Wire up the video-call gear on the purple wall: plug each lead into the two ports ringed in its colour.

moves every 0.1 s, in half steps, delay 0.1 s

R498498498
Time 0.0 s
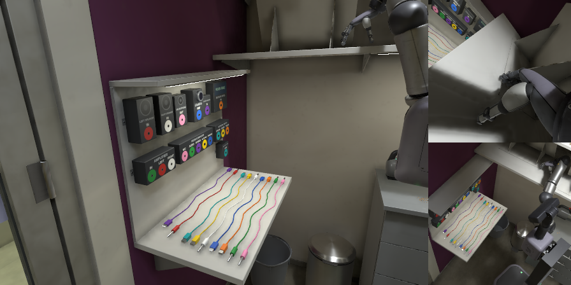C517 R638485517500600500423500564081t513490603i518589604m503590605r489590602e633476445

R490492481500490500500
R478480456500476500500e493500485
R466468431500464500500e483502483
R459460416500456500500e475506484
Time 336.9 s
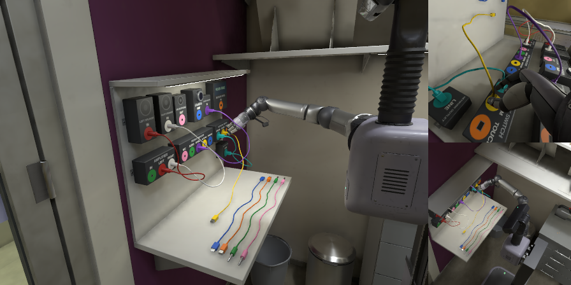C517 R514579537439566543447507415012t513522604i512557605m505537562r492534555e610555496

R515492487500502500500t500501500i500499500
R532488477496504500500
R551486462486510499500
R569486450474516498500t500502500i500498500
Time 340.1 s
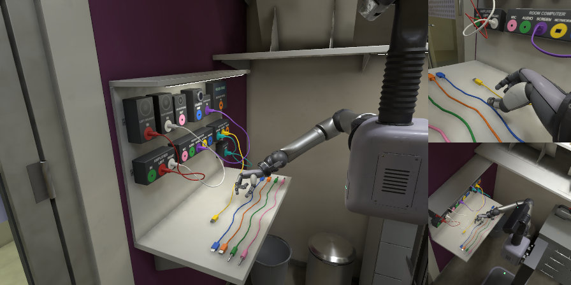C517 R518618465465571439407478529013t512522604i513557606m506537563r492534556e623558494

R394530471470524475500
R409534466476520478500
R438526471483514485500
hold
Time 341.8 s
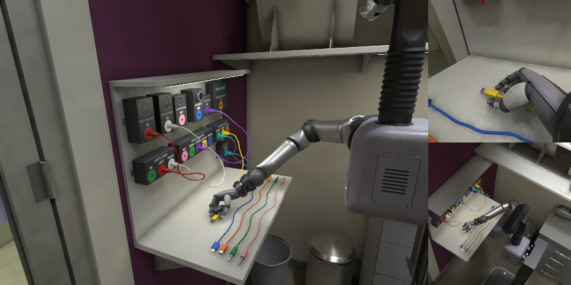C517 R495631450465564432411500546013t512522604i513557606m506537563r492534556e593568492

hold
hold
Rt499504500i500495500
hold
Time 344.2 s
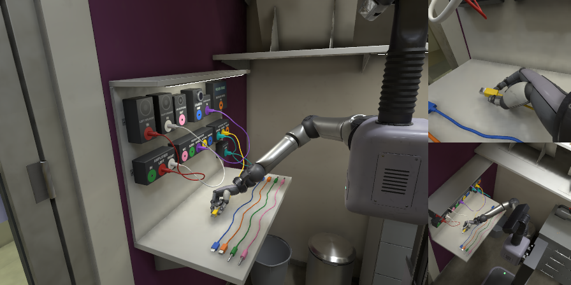C517 R495626450465564432411500546004t513527605i514550607m506537556r492535550e593563493

R504464504501512494500t501510497i501490496
R507450507503524490500i501489496m500500499
R509444509505532486500r500501499
R513446509506540482500
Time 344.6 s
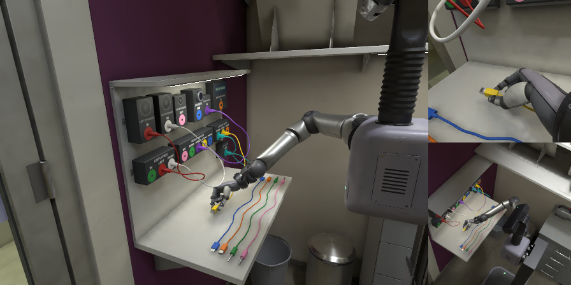C517 R495621451462566435415502553004t513526605i513549606m506537556r492535550e593559494

R515446511508544481500m500500499e494426497
R519448510508546479500
R521450510508546479500t501511497
R527452508508546479500r500500499
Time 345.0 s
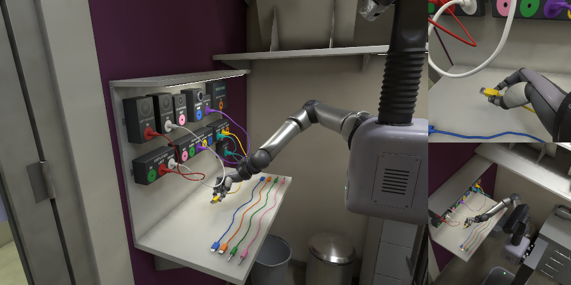C517 R497613453455572447430508571004t513526605i513549606m506537555r492536549e592548494

R532454507508548481500m500501499
R538454503508548483500t501512496i502488496
R540454501505548484500t501514496i502487496
R538448501505550486500t501515496i502485495m500500499
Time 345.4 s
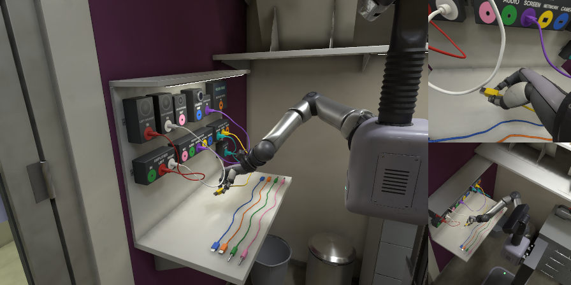C517 R502606455451578462450511586005t513527605i513549606m506538554r492536548e591541492

R532440505503550488500t502516495i503483494r500501499
R521428508501550492500t502518494i503482493
R513420515500550498500i503481492m500500499e491464487
R502416522497550506500
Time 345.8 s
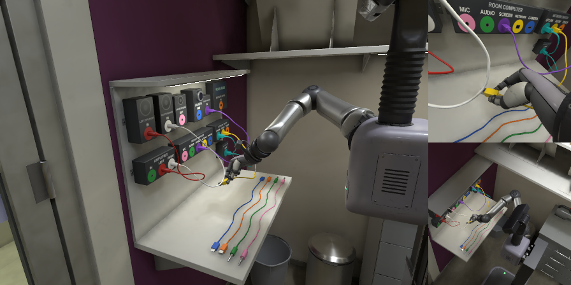C517 R507597457447581476475512596004t512527605i513549606m506538553r492537547e589535490

R496414528499550512500t502516495i502484494
R491420533501548516500t503511497i493491496
R491424537502548518500t505508498i492493497
R492434542506546521500m500500501r500499501
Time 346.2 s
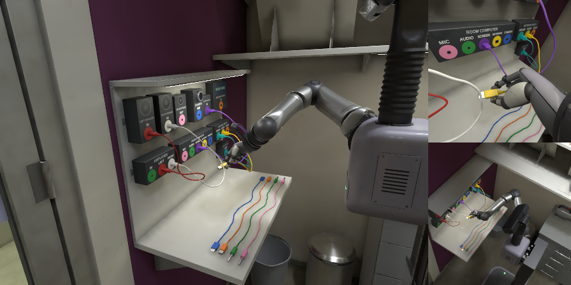C517 R506585462438578490500512599003t508529604i517549607m506538553r492537547e589530489

R496444548510546521500
R502458552512546519500
R507470559514546519500
R513486563514546519500
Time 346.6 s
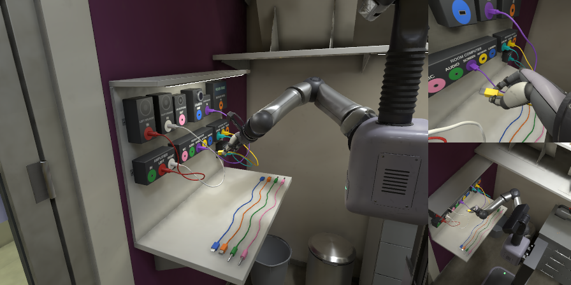C517 R505576470430571510523509597004t511527605i514550606m506538553r492536548e587527487

R514498571514546519500
R507512583511538515500
R496520592509528511500
R474520590
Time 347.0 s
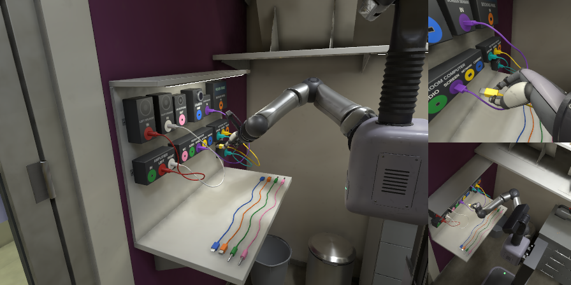C517 R506576483428563530544506590004t511527605i514550606m506538553r492536548e586527487

R459516577
R462510551e486516501
Rt502512497i501487496
Rt502510497i501489496
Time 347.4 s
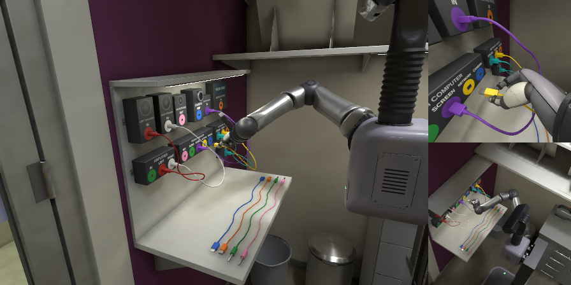C517 R501578494429561535548505588004t511527605i514550606m506538553r492536548e585530487

hold
hold
Ri501490497
R498498498500502500500
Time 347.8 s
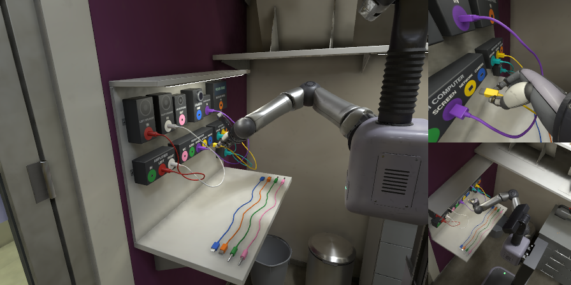C517 R501579495429561535548505588005t511527605i514549606m506538553r492536548e585531488

R492496499494506499500
R484492503486510497500
R478490504480514494500
R475490506478514494500
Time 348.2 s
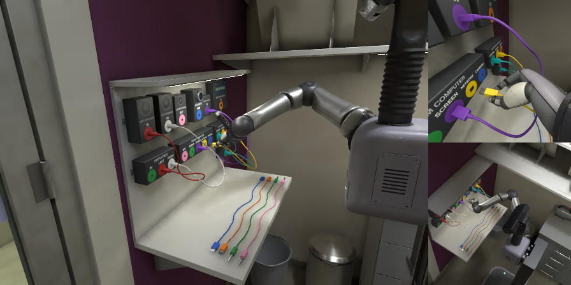C517 R499578495431563535551508586004t511527605i514550606m506538553r492536548e584530487

R475494508482512496500
R477498510
R481500510
R487504509
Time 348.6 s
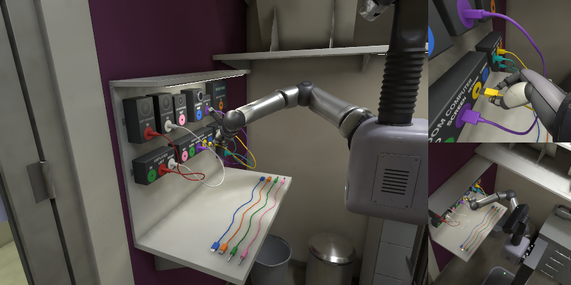C517 R496578497434568533556515582004t511527605i514550606m506538553r492536548e580530486

R490506505
R494506503
R494502501
R494498501
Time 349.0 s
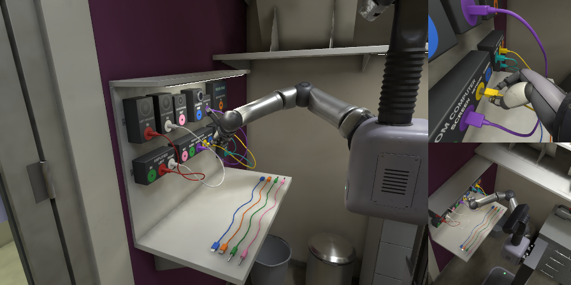C517 R494579498434568533556515582004t511527605i514550606m506538553r492536548e579531485

hold
R496496500
Rt502512497i502487496
Rt502513496i502485495
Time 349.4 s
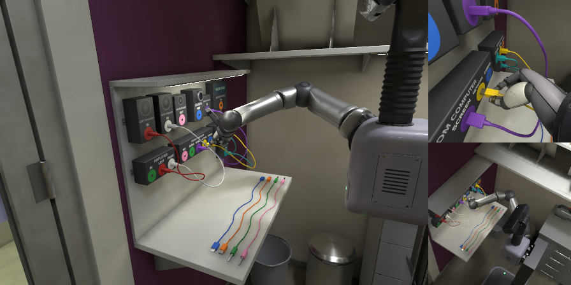C517 R494579499434568533556515581004t510527605i514550606m506538553r492536548e578531485

Rt503515496i502484494r500500499
Rt503516495i502483493m500500499
R496498498t504520493i503479491
R490498499496502504500t505528488i505472486
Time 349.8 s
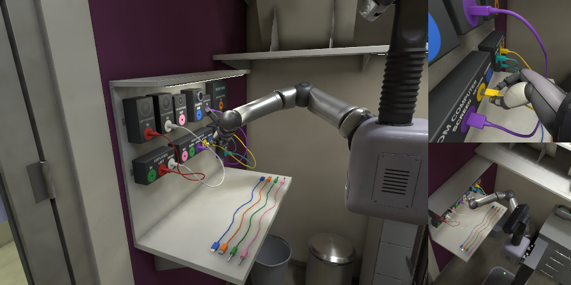C517 R493579499434568533556515581004t510527605i514549606m506538553r492536547e578531485

R484500501492506505500t506529487i505471485
R482498500496508502500
R482498500504508496500r500501500
R484500499502506498500
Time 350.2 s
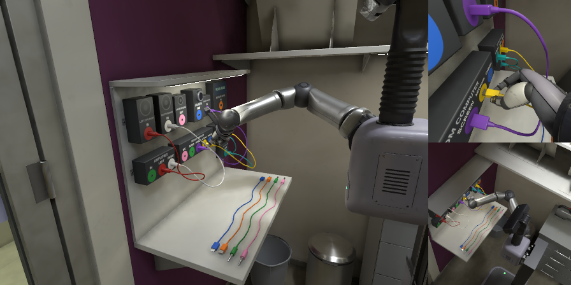C517 R492578499434568533558518579003t508528604i513549606m506538553r492536547e577531484

R486502501494504503500
R488502499494502505500
R490502501498502504500
R490502499502500500500
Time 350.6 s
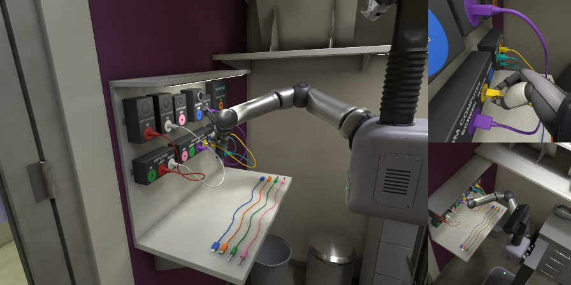C517 R492578499435568534560519578002t508529604i513549606m506538553r492537547e575531483

hold
hold
R492500499
R494498499t507521493i504477490
Rt502507498i501492497
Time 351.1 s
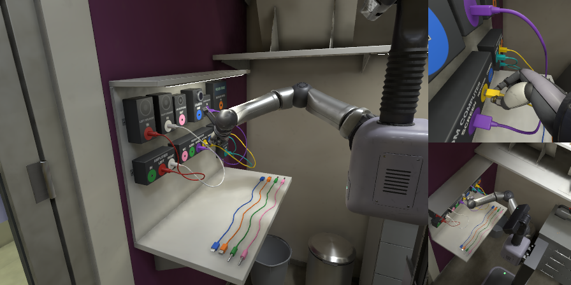C517 R492578499435568535561518578002t508529604i513549606m506538553r492537547e575531483

R494498499t500499500i500501500
Rt500498500i499502500
Rt501496500i500502500
Rt501496500i500503500
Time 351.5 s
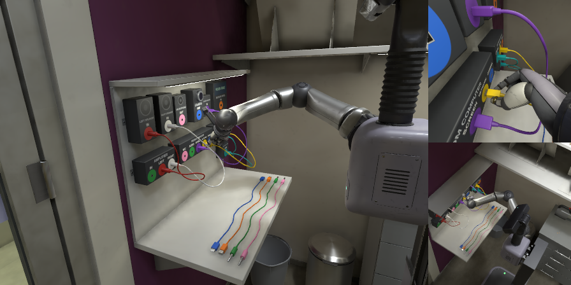C517 R491578499435567535560518578005t507527604i513552607m506538553r492537547e575531483

Rt503489500i500511498m500499504r500499504
Rt504492500m500499503r500497505
Rt504495500i500506499m500499506r500498505
Ri500501500m500499506r500499505
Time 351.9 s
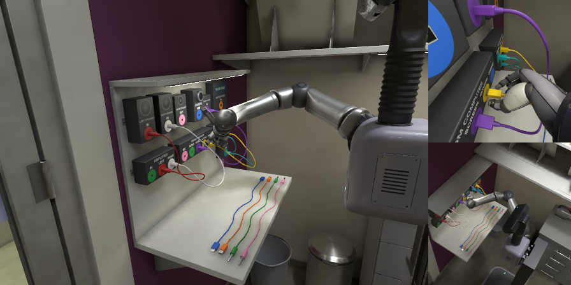C517 R491578499435567535560518578017t510519604i513560605m506537555r492535550e575531483

Rm499500505
Ri500499500m499500504
Rr500500501
Rm500500501
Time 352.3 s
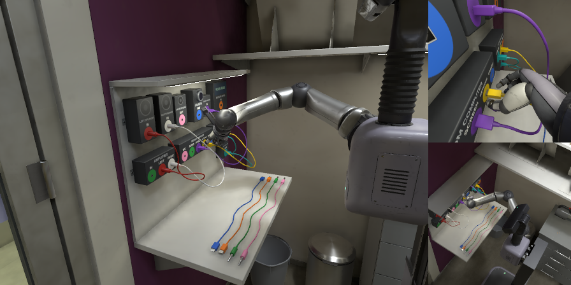C517 R491578500435567535560518578019t512518604i513561605m505536562r492534555e575531483

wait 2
R511500493502498498500
R521502488504494498500
R529504484504490496500
R532502483504490496500
R525502486504492498500
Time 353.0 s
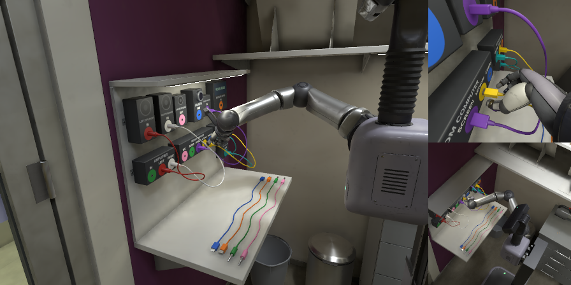C517 R493579499435568534559516579019t512518604i513561605m505536562r492534555e577531484

hold
hold
Rt501503500i500496500
Rt501504500
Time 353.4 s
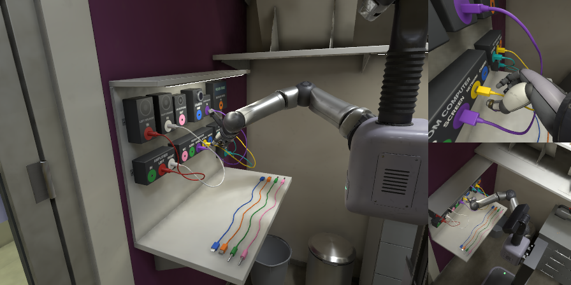C517 R496579497434568533556515582019t512518604i513561605m505536562r492534555e580530486

Ri500496500
Rt500504500i500495500
hold
Rt500503500i500495500
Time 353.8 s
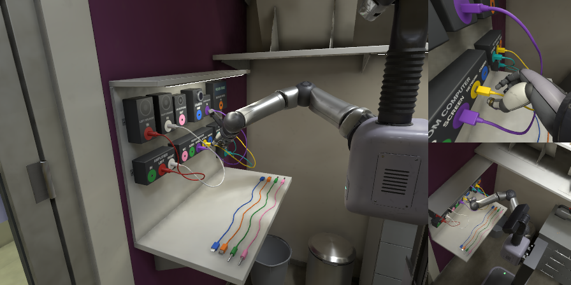C517 R496579497434568533556515582012t513522604i513557605m505536562r492534555e580530486

Rt500503500i500495500
Rt500503500i500495500
Rt500503500i501495500
Rt500503500i501495500
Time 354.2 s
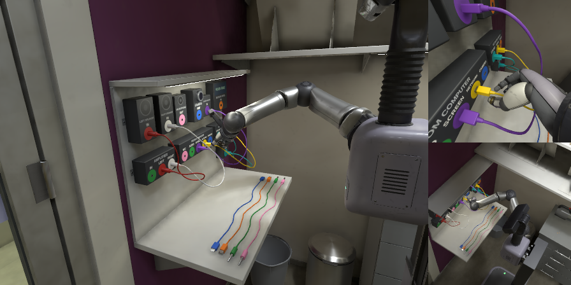C517 R496579497434568533556515582005t513526604i513550605m505536562r492534555e580530486

Rt500504500i501495500
Ri500495500
Rt499504500i500495499
Rt500504500i500499499
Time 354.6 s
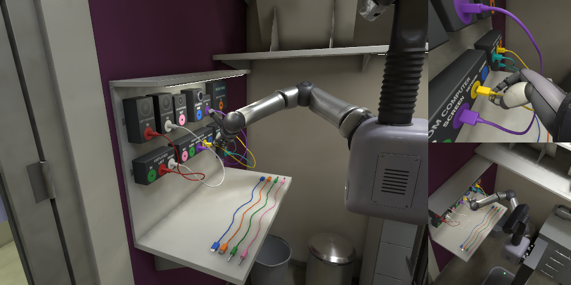C517 R496579497434568533556515582000t513529604i514546606m505536562r492534555e580530486

Rt500503499i501495498
Rt501508497i502489496m500500499r500500499
Rt502513495i503484494m500500497r500500497
Rt502515494i503483493
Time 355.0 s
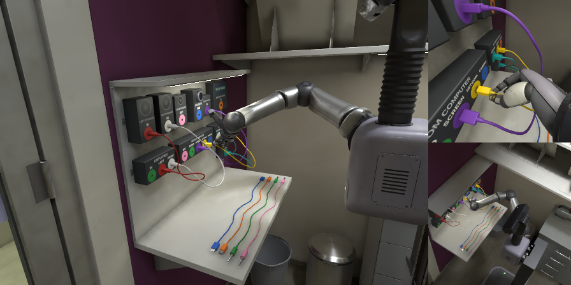C517 R496579497434568533556515582000t513530604i514545605m505536562r492534555e580530486

Ri503483493m500500497
R496496498m500500497r500500498
R494496499r500500498
Rm500500497r500500498
Rt502516494i503482492r500500498
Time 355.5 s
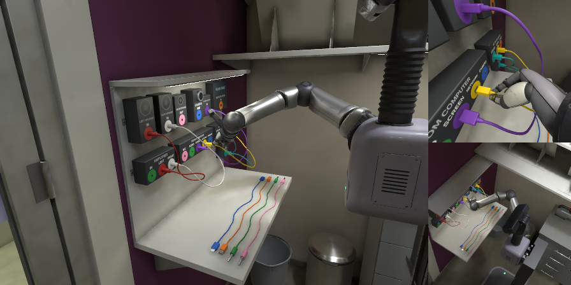C517 R496579497434568533556515582000t513531604i514543606m505536557r492534551e580530485

R494498499m500500497r500500498
Rr500501498
Rm500501498
hold
R494500499t503518493i504480490r500501499
R486500503t503520492i504478489
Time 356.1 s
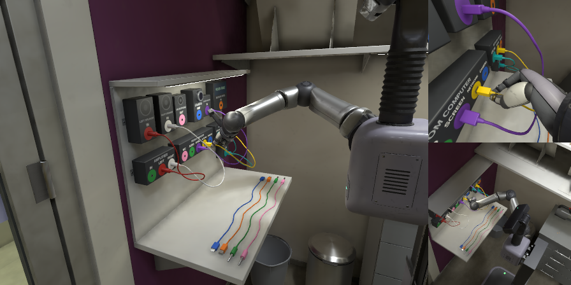C517 R496579497434568533556515582000t512531604i514543606m505537553r492535548e580530485

R478500504
R469500505
R465496505
R465496505
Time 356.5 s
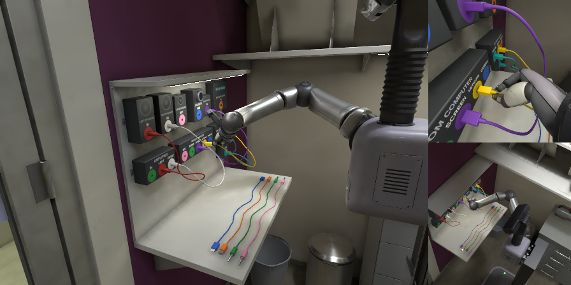C517 R495580498435568533556514581000t509536602i514541605m505537553r492536547e578531485

R465496505
hold
hold
hold
